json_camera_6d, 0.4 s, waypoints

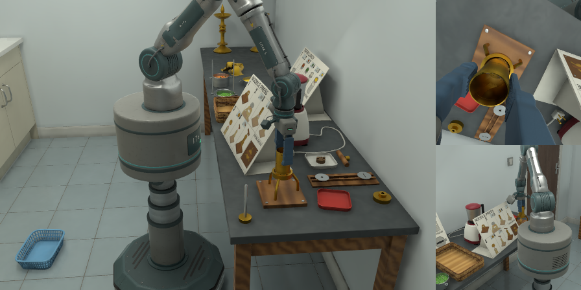R 214 34 1428, 0 89 46, -23 -44 87, 51. Base. Camera 825, -1 -89 -45
{"arm": {"position": [0.214, 0.034, 1.428], "rotation": [-0.973, 0.105, -0.205, -0.230, -0.443, 0.866], "gripper": 0.051}, "base": [0.000, 0.000, 0.000]}

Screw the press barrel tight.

{"arm": {"position": [0.216, 0.035, 1.428], "rotation": [-0.986, 0.077, -0.151, -0.169, -0.450, 0.877], "gripper": 0.038}, "base": [0.000, 0.000, 0.000]}
